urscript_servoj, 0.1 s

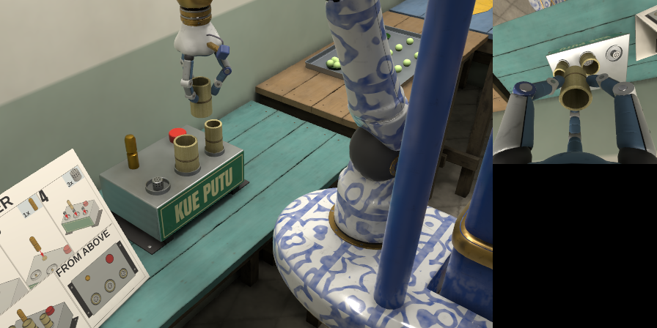R joints -68 15 -70 101 14 74 -51, 449 54 1042, 0 -1 -100, 70 72 -1, 40, tips 0 -26 146, 24 14 146, -25 15 146. Torso joints 466. Base. Camera -276 788 1573, 52 -63 -57, -77 -63 0
servoj([-1.1870, 0.2581, -1.2233, 1.7700, 0.2424, 1.2886, -0.8918])
rq_move(183)
set_thumb([0.000, -0.026, 0.146])
set_index([0.024, 0.014, 0.146])
set_middle([-0.025, 0.015, 0.146])
set_torso([0.466])
set_base([0.000, 0.000, 0.0000])

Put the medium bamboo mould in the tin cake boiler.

servoj([-1.1938, 0.3221, -1.1437, 1.7097, 0.3048, 1.3085, -0.8484])
rq_move(209)
set_thumb([0.000, -0.013, 0.141])
set_index([0.008, 0.005, 0.139])
set_middle([-0.009, 0.005, 0.139])
